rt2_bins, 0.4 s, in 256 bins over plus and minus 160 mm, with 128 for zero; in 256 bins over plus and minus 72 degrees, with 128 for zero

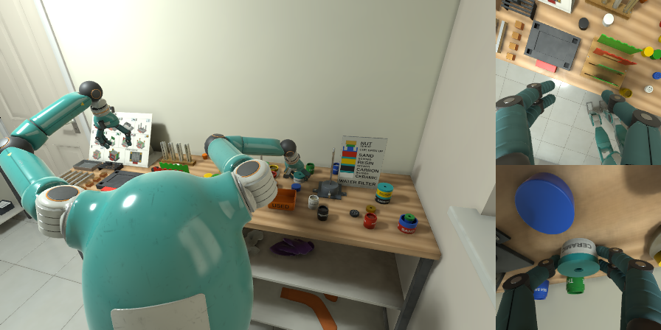R 505 -523 24, 35 -36 -86, 73 69 1, 49, tips 0 -33 145, 12 33 146, -12 33 147. L 546 245 284, 25 -5 -97, -16 -99 1, 70, tips 0 44 145, 12 -43 146, -12 -43 146. Base. Camera -528 -148 708, 87 -11 -49, -16 -99 -6

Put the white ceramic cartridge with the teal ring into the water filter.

0 128 128 133 128 128 128 187 128 128 128 128 127 128 128 127 128 128 128 128 128 128 128 113 128 128 128 128 128 128 128 128 128 128 128 128
